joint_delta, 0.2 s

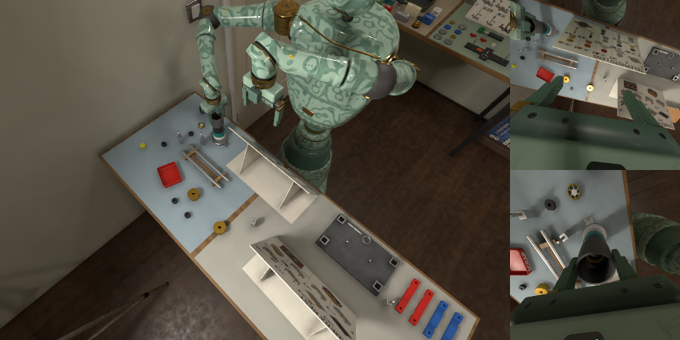R joints 83 62 -103 109 103 -84 -8, 405 -316 944, -1 1 -100, -99 14 1, 59. L joints 126 4 -101 65 163 -119 101, 476 -3 1294, 0 0 -100, 0 100 0, 110. Torso joints 411. Base. Camera 924 343 1941, -38 -30 -87, -66 75 2

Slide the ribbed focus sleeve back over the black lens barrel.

R471490498480469531487494 L500500500499500500500500 B500500500
